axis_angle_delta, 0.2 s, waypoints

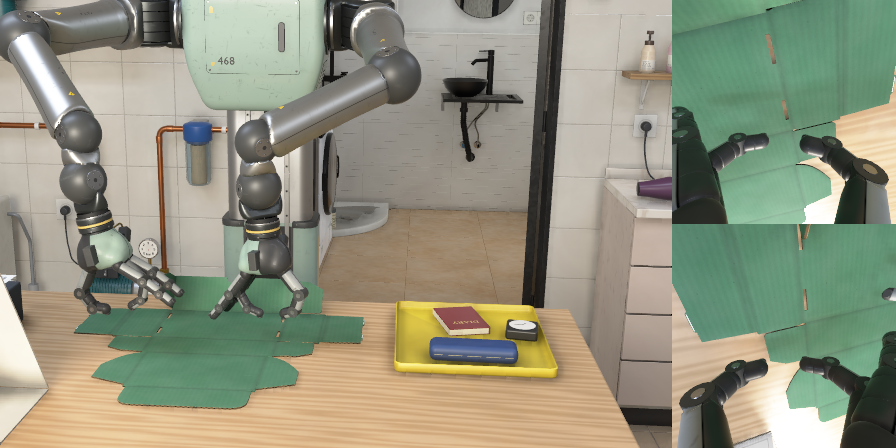R 589 -161 55, 1 22 -97, 8 97 22, 32, tips 0 -26 129, 23 103 129, 0 24 131, -23 103 129. L 551 96 39, 3 9 -100, 29 95 9, 31, tips 0 26 129, 23 -100 131, 0 -23 130, -23 -101 130. Base. Camera 2025 313 595, -97 -7 -25, -7 100 1

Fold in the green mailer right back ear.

right position: 1.0 -0.1 -2.2; rotation: -0.99 -0.12 0.00 2.5; gripper: 3.2; thumb: 0.0 0.0 0.0; index: 0.0 0.0 0.0; middle: 0.0 0.0 0.0; ring: 0.0 0.0 0.0
left position: -1.1 1.7 -0.7; rotation: 0.02 0.04 1.00 13.0; gripper: 3.1; thumb: 0.0 0.0 0.0; index: 0.0 -0.3 -0.3; middle: 0.0 0.0 0.0; ring: 0.0 -0.2 -0.1
base: 0.0 0.0 0.0
